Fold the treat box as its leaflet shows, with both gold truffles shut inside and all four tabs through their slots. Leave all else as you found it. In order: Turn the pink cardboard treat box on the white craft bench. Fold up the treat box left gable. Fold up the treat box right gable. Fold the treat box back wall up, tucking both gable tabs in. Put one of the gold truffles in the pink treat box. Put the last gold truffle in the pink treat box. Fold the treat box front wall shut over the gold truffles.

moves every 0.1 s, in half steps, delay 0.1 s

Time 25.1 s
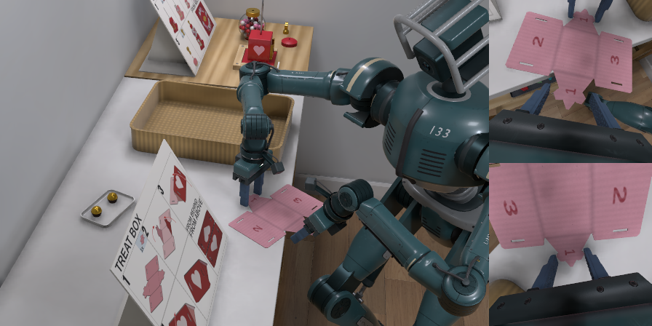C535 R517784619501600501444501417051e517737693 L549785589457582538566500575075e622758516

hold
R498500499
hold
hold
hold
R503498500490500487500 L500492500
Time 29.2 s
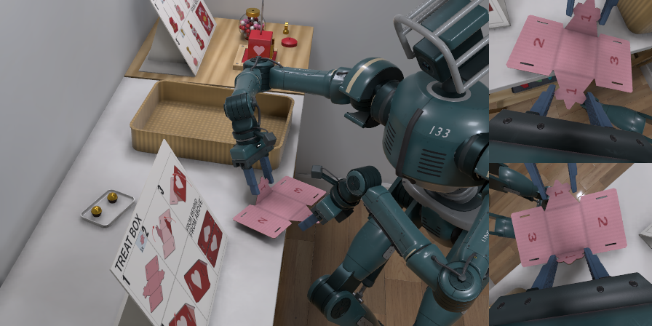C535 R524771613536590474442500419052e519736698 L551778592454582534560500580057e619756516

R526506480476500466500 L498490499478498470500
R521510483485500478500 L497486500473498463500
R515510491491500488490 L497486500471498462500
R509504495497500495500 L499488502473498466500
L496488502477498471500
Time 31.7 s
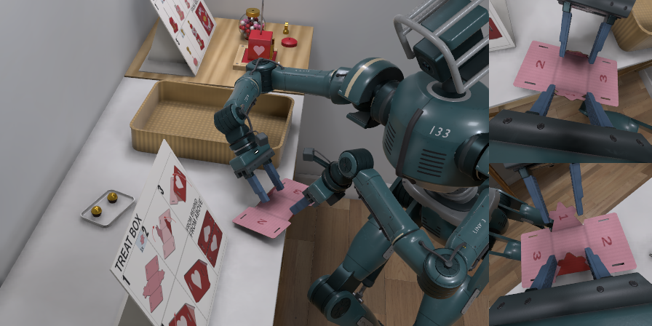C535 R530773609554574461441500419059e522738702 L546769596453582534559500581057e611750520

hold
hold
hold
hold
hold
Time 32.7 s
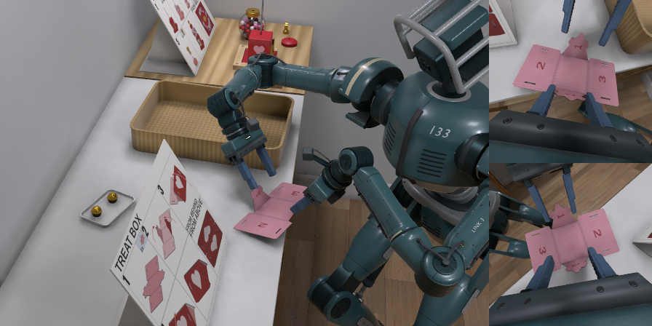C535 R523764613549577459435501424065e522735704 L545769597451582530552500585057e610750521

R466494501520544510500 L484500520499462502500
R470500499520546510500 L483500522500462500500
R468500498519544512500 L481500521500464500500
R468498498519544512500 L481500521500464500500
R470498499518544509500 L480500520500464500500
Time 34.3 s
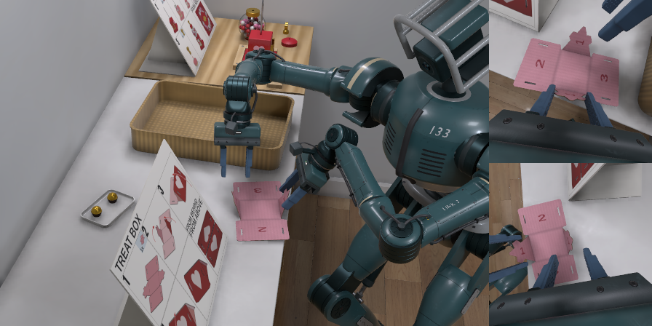C535 R506763613502595470400500494049e520731701 L536774607443582496494500600057e593746542

R511568476
R510576475
R506562479e497516490
R504548485500500500500e498510493
R501536488500500500486e498508493
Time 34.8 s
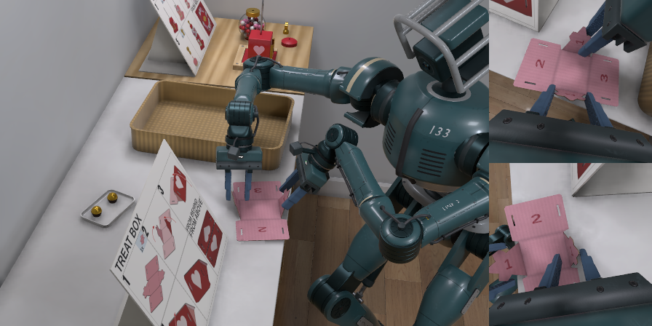C535 R508778608502595470400500493036e519735699 L536774607443582496494500600057e593746542

R502520494
R507506498500500500487
R510500500
R509500502
hold
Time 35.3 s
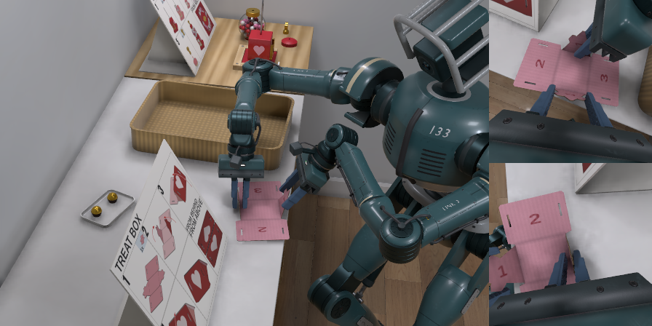C535 R510782607502595470400500493014e519736698 L536774607443582496494500600057e593746542

hold
R500500500500500500486
hold
hold
hold
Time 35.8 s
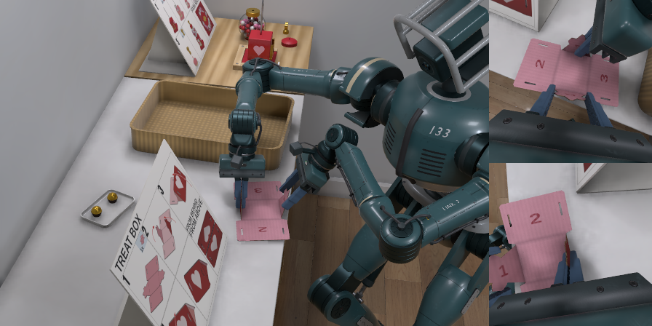C535 R510782607502595470400500494002e519736698 L536774607443582496494500600057e593746542

hold
hold
L500500500500500500513
hold
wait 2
L510486500500500500520
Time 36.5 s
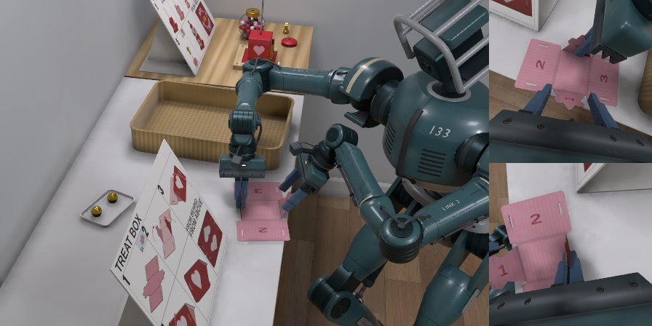C535 R510782607502595470400500493002e519736698 L536774607443582496494500600070e593746542

L529458502
L542438502e493448487
L546434503e492422481
R500496500490498500500 L540452488500508500500e506436469
R500490497473498499500 L527484465500522500500e533476439
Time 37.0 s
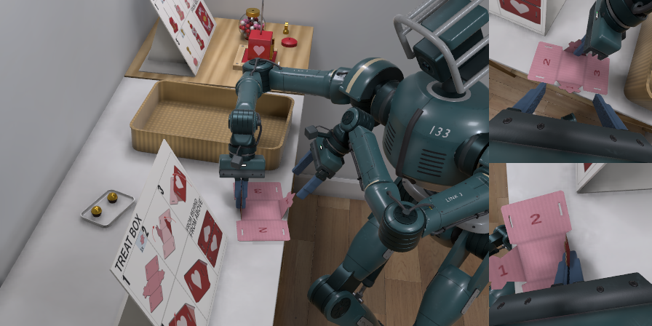C535 R510782607502595469400500493002e519736698 L544761608442582497495500600090e592736539

R498486496457498497500 L515504448502530501500e552510424
R498482496447496494500 L510510442502534501500e564518418
R497480498439496493500 L507512442502536501500e571518423
R497480500438496495500 L503510441500534503500e571518436
R495482503442496495500 L497510442500534503500
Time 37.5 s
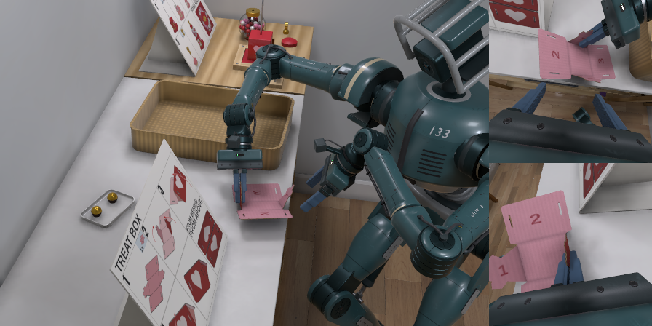C535 R509778607507572431400501491002e529733714 L548762594443581515524499597090e606736521

R493488505450498496500 L492510443502534501500
R493492502464500497500 L487512442500534500500
R494496501481500498500 L481510440500534503500
R499500494500498500500 L478510437500534503500
R503504487519496502500 L474510436502534501500
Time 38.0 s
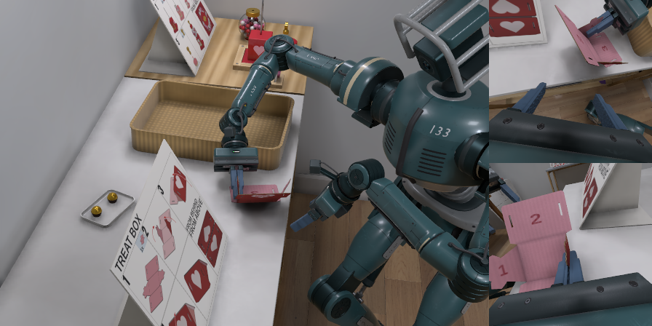C535 R508775608509547412401500490001e535729721 L545765578448579532553500585090e623740509

R502506481533496503500 L470520454502528501500
R497510478542498505500 L468542492499516502500
R496514476545498507500 L468552521
R495516478548498507500 L472550526
R498514480545498507500 L478540521
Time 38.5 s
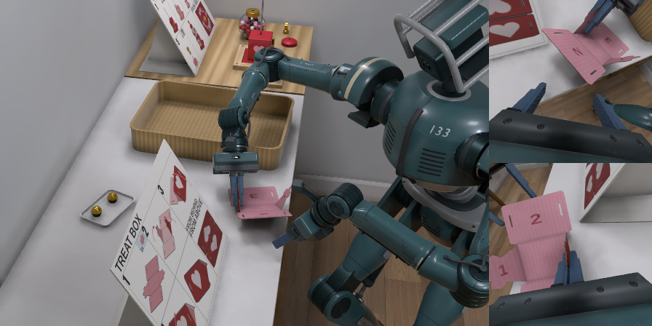C535 R508778602510574433401500486002e527734712 L537774573454579541566500575090e624744509

R498512483539498505500 L481530518
R499510489529498505500 L486522512
hold
hold
R500500500
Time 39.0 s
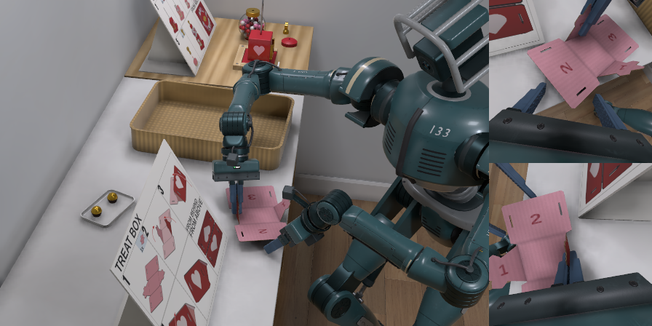C535 R507780599507589454401500484002e519738697 L533780576454579540566500575090e620748513

hold
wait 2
L499500512500498500500
L497500520
R500502500504500501500 L496498518
R500502500509502502500 L498494506
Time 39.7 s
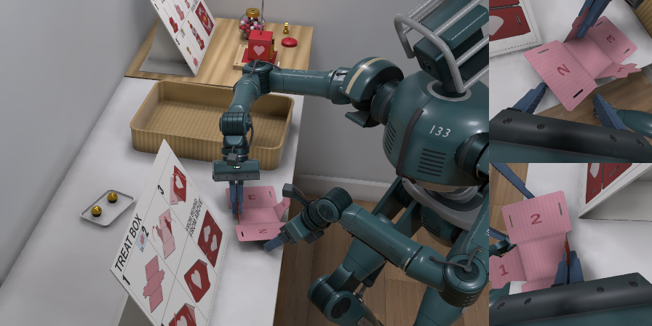C535 R507780599507589454401500484002e519738697 L533780578453579540565500576090e619748513

R500504497514500501500 L499492504
R500506497516500502500 L499490507500500500495
R501506496518500504500 L501488508
R500504497516500502500 L507486511502500501488
R500504497510502500500 L514482518
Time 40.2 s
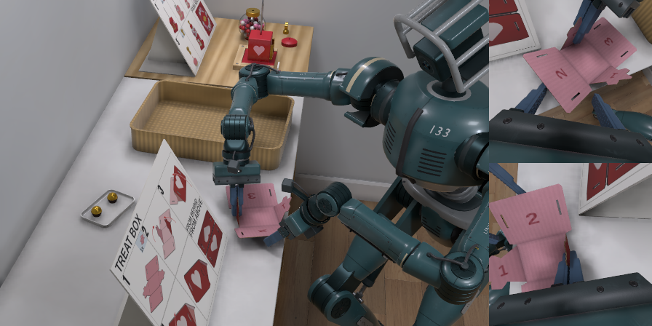C535 R508781598505594466401500484002e517738691 L533778580453579539565501576085e617747514

R500502500504502501500 L519480528500500500488
R500500500 L524482537
L526486541
L520492539
L510498536
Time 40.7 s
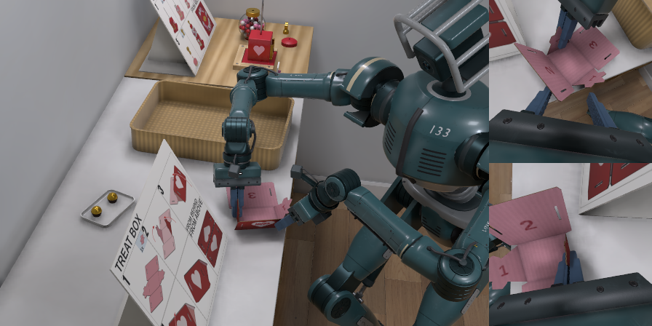C535 R508782598505596471401500484002e516738688 L538773588452579539565501576065e616745515

L493500528
L481500518
L471502508
L464504500
L464506500
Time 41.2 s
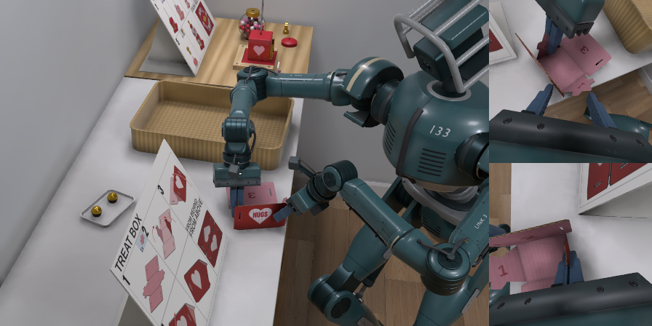C535 R507782598504595471401500485002e516738688 L536773594453579540565500576065e611745518

L469506501
L479504501
L486504502
L493504505
L496504505
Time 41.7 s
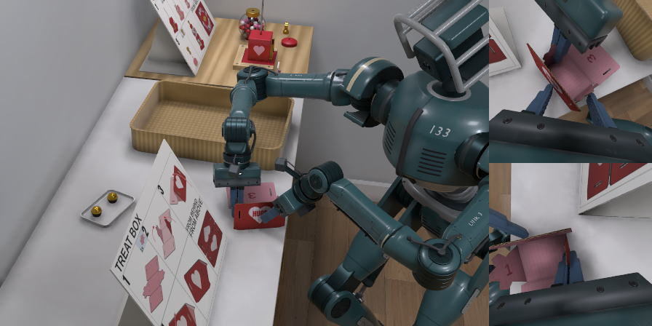C535 R508782598504596471401500485002e516738688 L529774594453579540565500576065e607745522

hold
hold
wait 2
L499502502
L498502503
L497502508
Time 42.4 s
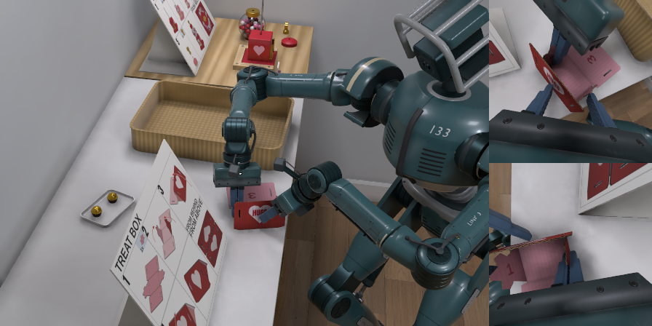C535 R508782598504596471401500485002e516738688 L528775595453579540565500576065e607746522

L499502512
L499502512
L499502512
L497502510
L497502510
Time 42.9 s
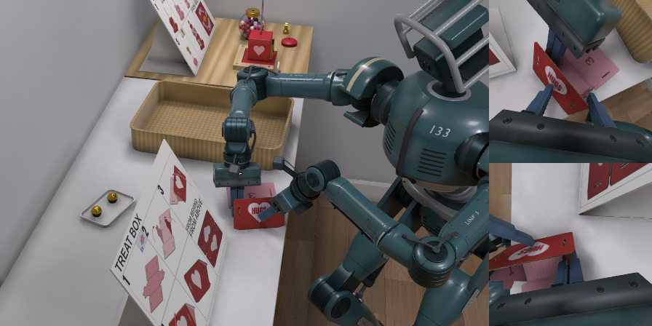C535 R508782598505595471401500484002e516738688 L528775597453579540565500576065e606746524

L497500510
L500500510
L498498509
L499498507
R500500500500500500500 L500500500500500500500
